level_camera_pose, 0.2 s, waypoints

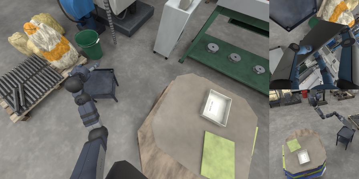R -347 521 350, -31 60 74, -23 -80 56, 2, tips 0 -16 144, 93 4 144, 0 2 144, -92 4 144. Base. Camera 1285, 0 93 36, 100 0 0
R413630337469560574477420556002t500500500i500500500m500500500r500500500 B500500500

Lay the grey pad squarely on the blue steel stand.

R413630337469560574477420555000t500517490i499496501m501484488r501495501 B497520519
